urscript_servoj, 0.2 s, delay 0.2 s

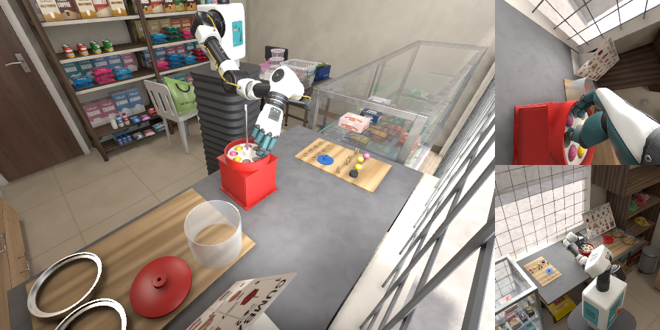R joints 51 19 51 -30 -89 33, 545 -532 180, -36 -22 -91, 53 -85 0, 27, tips 15 25 124, 24 67 126, 7 67 125, -10 40 64, -22 39 58. Torso joints 432. Base. Camera 863 -1052 584, -46 64 -61, 82 57 -3
servoj([0.8816, 0.3341, 0.8863, -0.5192, -1.5534, 0.5783])
rq_move(183)
set_thumb([0.015, 0.025, 0.124])
set_index([0.024, 0.067, 0.126])
set_middle([0.007, 0.067, 0.125])
set_ring([-0.010, 0.040, 0.064])
set_little([-0.022, 0.039, 0.058])
set_torso([0.432])
set_base([0.000, 0.000, 0.0000])

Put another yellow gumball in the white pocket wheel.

servoj([0.8875, 0.3366, 0.8986, -0.5148, -1.5665, 0.5689])
rq_move(184)
set_index([0.024, 0.068, 0.125])
set_ring([-0.010, 0.040, 0.066])
set_little([-0.021, 0.039, 0.059])
set_base([0.000, 0.000, -0.0005])
